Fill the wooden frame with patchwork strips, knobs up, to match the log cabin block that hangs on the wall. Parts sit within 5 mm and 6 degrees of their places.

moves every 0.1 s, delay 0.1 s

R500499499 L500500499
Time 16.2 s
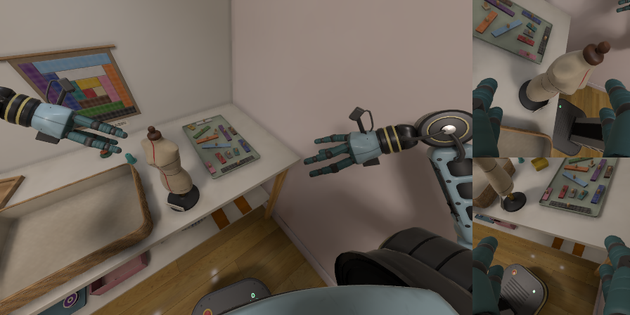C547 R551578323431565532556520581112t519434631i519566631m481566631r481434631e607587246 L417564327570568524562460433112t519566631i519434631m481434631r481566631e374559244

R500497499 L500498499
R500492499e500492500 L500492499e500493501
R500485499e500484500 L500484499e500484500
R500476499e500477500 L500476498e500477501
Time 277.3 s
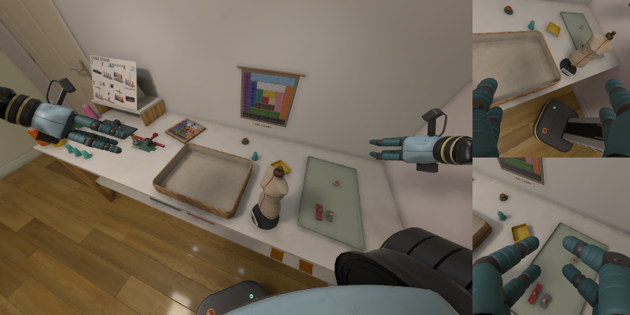C547 R606579336488565575599500516024t519480631i519520631m481521631r481480631e602593237 L417564327570568524562459433112t519566631i519434631m481434631r481566631e375559245

R532493546501496500500
R534507548501496500500
R530527543502496500500
R525545535502496500500e502497513
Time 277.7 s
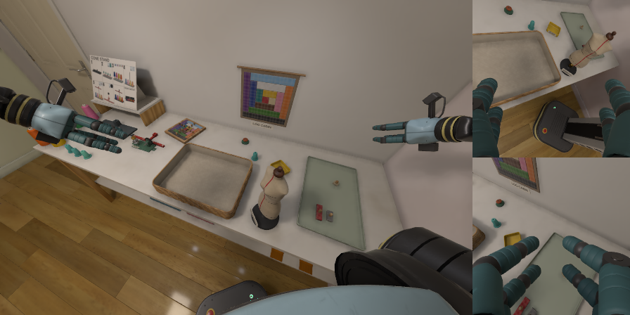C547 R616580351483564575598501522024t519480631i519520631m481521631r481480631e608586248 L417564327570568524562460433112t519566631i519434631m481434631r481566631e374559244

R518558526502496499500e497505505
R514565518502496499500e494510503
R510568513502496499500e491514503
R507570509502495500500e490515504
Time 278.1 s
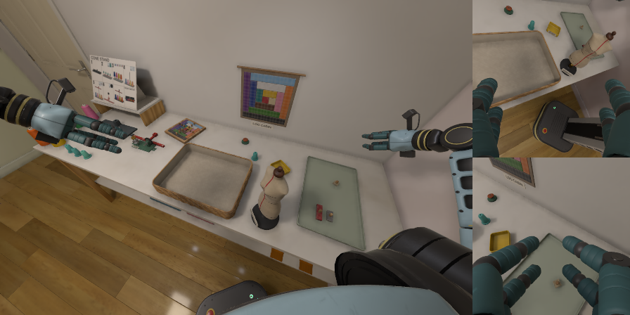C547 R622600360479563575596500527024t519480631i519520631m481521631r481480631e606588250 L417564327570568524562460433112t519566631i519434631m481434631r481566631e374559244

R505571507502495500500
R504571505501495500500
R503571503501496500500
R502570502501496500500
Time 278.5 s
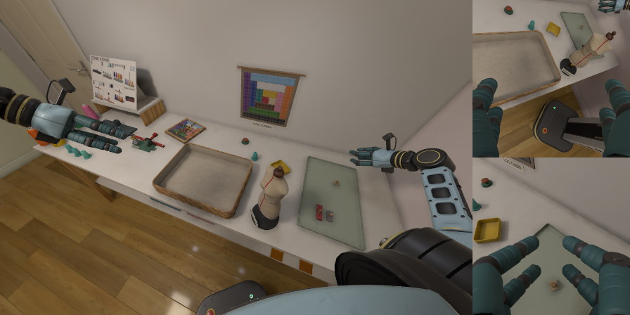C547 R624624362474562574594501533024t519480631i519520631m481521631r481480631e602593253 L417564327570568524562460433112t519566631i519434631m481434631r481566631e374559244

R501568500501496500500
R500562500501496500500
R499554499
R499545499500498499500
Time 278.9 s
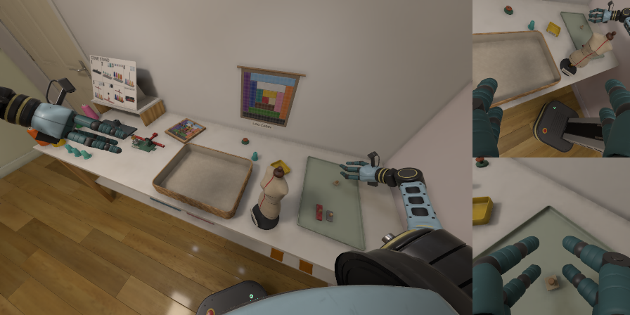C547 R624644363470560574593501537024t519480631i519520631m481521631r481480631e598597259 L417564327570568524562460433112t519566631i519434631m481434631r481566631e374559244

R499536499
R499527499
R499516499
hold
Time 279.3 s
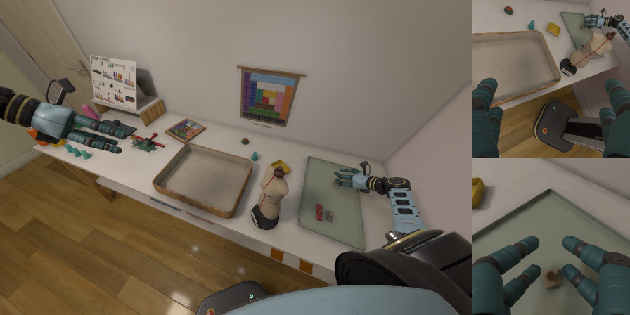C547 R624656363469560573592500539024t519480631i519520631m481521631r481480631e595599265 L417564327570568524562460433112t519566631i519434631m481434631r481566631e374559244

hold
hold
hold
R499503498t500505500i500494500m500495500r500505500
R499507498
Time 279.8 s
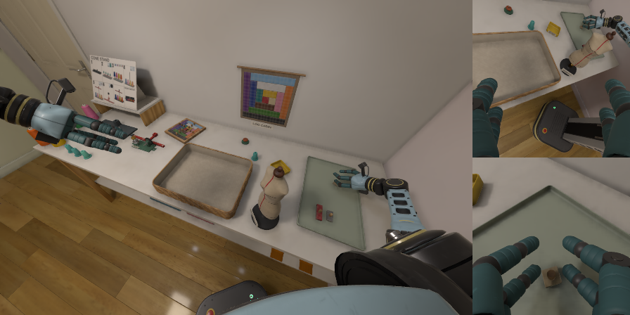C547 R624658363470561573592500538023t519480631i519519631m481520631r481481631e594599267 L417564327570568524562460433112t519566631i519434631m481434631r481566631e374559244

R499510498t500505500i500494500m500495500
R499509499t500505500i500494500m500495500r500505500
R500508499t500505500i500494500m500495500r500505500
R500505499t500505500i500494500m500495500
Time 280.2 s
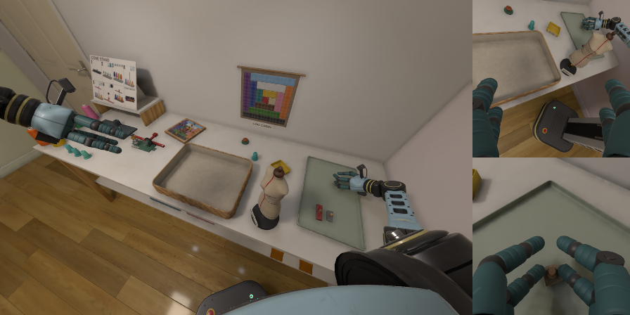C547 R624661362470561573592500538010t519486631i519513631m481515631r481486631e593599268 L417564327570568524562460433112t519566631i519434631m481434631r481566631e374559244

R500503499t500505500i500494500m500495500r500505500
Rt500505500i500494500m500500499r500499500
Rt500505500r500499500
Rt500502499i500497498m500494498r500505498
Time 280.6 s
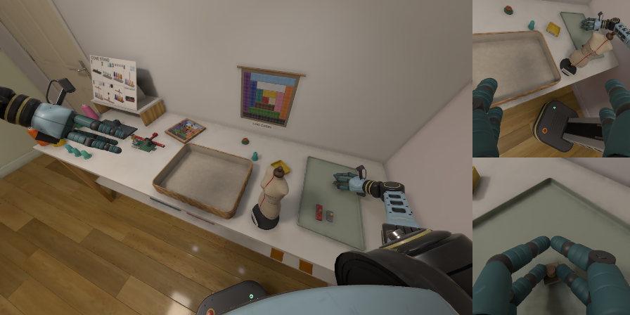C547 R624662362470561573592500538000t519492632i519506632m481513631r481487632e593599270 L417564327570568524562460433112t519566631i519434631m481434631r481566631e374559244

Rt500504497i500492495m500489496r500511496
Rt500502498i500495497m500493498r500507498
R499496498i500496498
R499494498
R499489499
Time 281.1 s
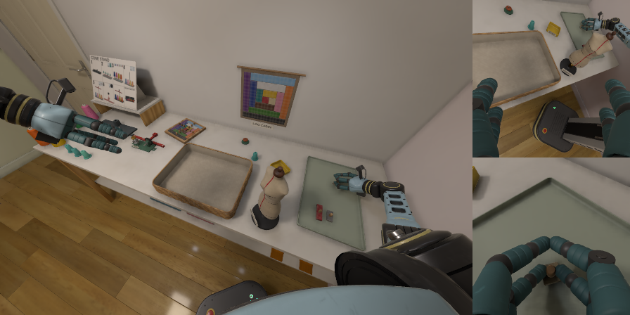C547 R624662362470561573592500538000t519493630i519505630m481512631r481487631e593599269 L417564327570568524562459433112t519566631i519434631m481434631r481566631e374559244

R500485499
R500481499
R500478499
R499472499
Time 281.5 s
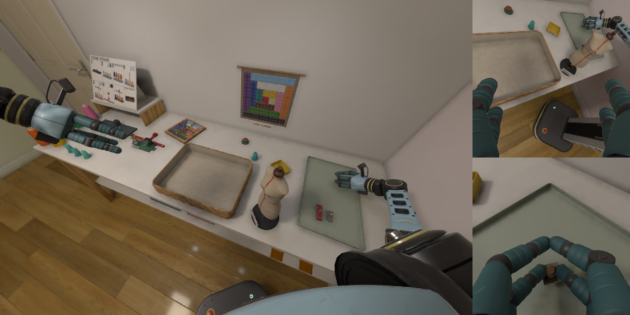C547 R624657362470561573592500538000t519493630i519505631m481512631r481487631e594599265 L417564327570568524562459433112t519566631i519434631m481434631r481566631e374559244

R499466498501501501500
R499456497501502500500e513493477
R498448496501503500500t500501499i500497498
R496441494500503500500
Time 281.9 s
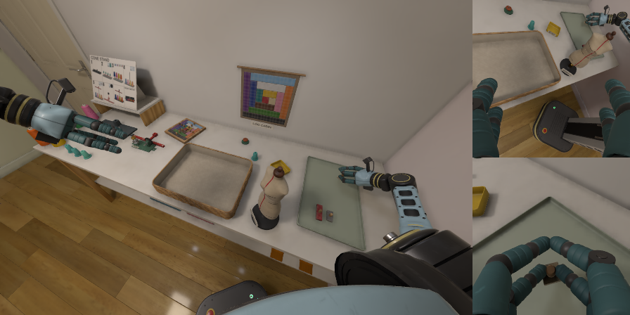C547 R624645362471561574593500537000t519493630i519505631m481512631r481487631e598598257 L417564327570568524562459433112t519566631i519434631m481434631r481566631e374559244

R495438492500504501500
R493436489500505501500i500497499
R492436486501505501500
R491437482501505500500t500502500
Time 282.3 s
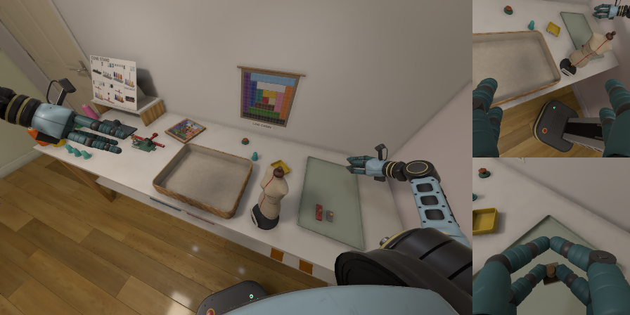C547 R622624360475561575595500532000t519492630i519505630m481512631r481488631e602594249 L417564327570568524562459433112t519566631i519434631m481434631r481566631e374560244

R490438479501505500500
R488441474500505500500
R487443469500505501500
R485447464500505501500t500502499
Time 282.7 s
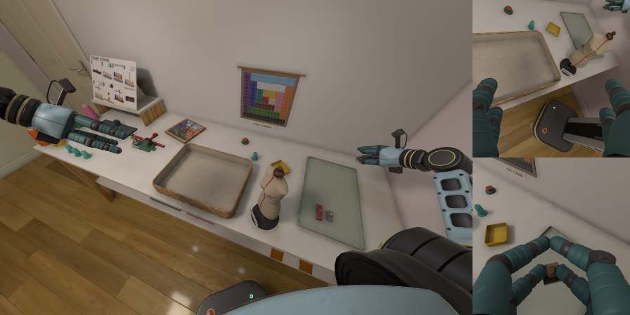C547 R619604353480561577597500526000t519492631i519506630m481512631r481488631e603592241 L417564327570568524562459433112t519566631i519434631m481434631r481566631e374560244

R485451459500505500500
R484457454500505500500e493500472
R484462450500504500500e490502470
R485468448500504501500e487504470
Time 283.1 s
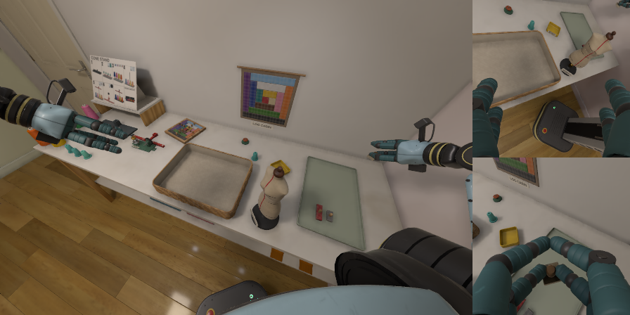C547 R613588339485561578598500519000t519492630i519506630m481512631r481488631e601592231 L417564327570568524562459433112t519566631i519434631m481434631r481566631e374560244

R486473448500504501500
R488480452500503501500
R490485459500502501500
R494492472
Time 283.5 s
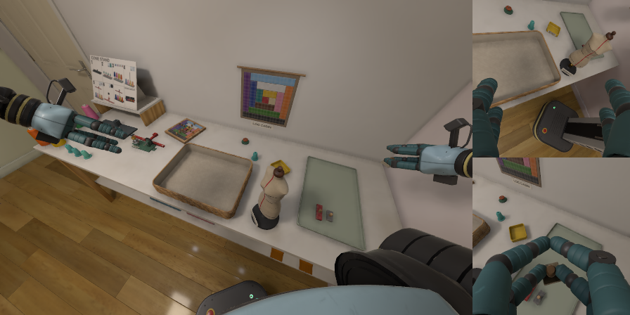C547 R608579323488560579599500515000t519492630i519506630m481512631r481488631e595594222 L417564327570568524562459433112t519566631i519434631m481434631r481566631e374559245

R497496485
R500499494500500500500
hold
hold
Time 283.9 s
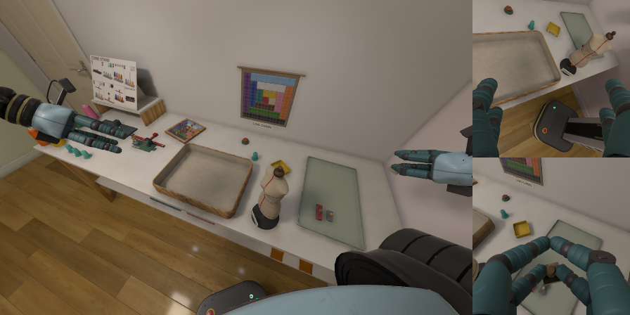C547 R607577318489560579599500514000t519492630i519506630m481512631r481488631e593595221 L417564327570568524562459433112t519566631i519434631m481434631r481566631e374559245

hold
hold
hold
R501500499
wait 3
B501501500
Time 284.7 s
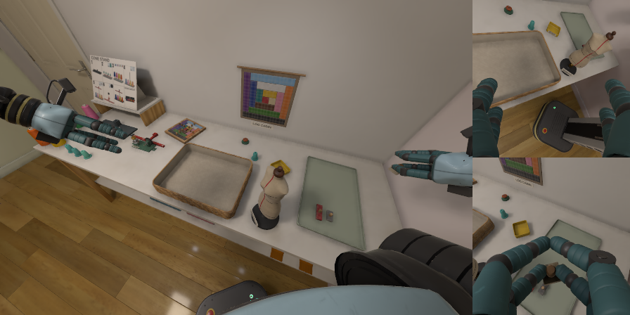C547 R607577318489560579599500514000t519492630i519506630m481512631r481488631e593595221 L417564327570568524562459433112t519566631i519434631m481434631r481566631e374559245

B505504501
B510509502
B515513503
B519517504
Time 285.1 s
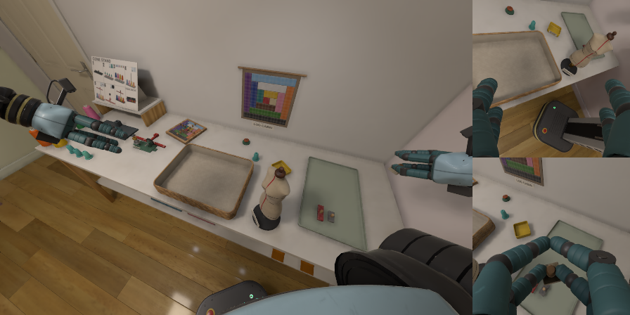C547 R607578318489560579599500514000t519492630i519506630m481512631r481488631e591595222 L417564327569568524562460433112t519566631i519434631m481434631r481566631e372560246

B524522505
B529526506
B533529507
B536533508
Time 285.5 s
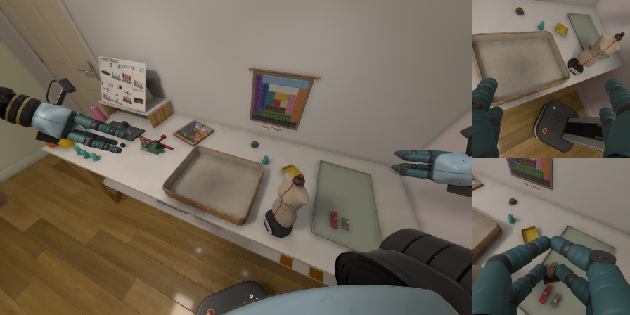C547 R607577318489560579599500514000t519492630i519506630m481512631r481488631e593595221 L417564327570568524562460433112t519566631i519434631m481434631r481566631e374560245

B540536509
B543539509
B546541510
B548543510
